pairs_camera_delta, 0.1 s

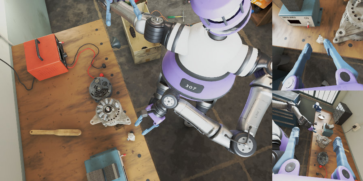R -44 -261 672, 24 97 2, -96 24 -12, 100. L 25 172 863, -55 67 49, -63 -72 28, 36. Camera 977, -5 -37 -93

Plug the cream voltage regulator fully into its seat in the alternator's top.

R: position x=+0 y=+0 z=+0 rotation rx=+0.0 ry=+0.0 rz=-0.1 | L: position x=-10 y=+17 z=+26 rotation rx=-2.3 ry=-0.6 rz=-1.3
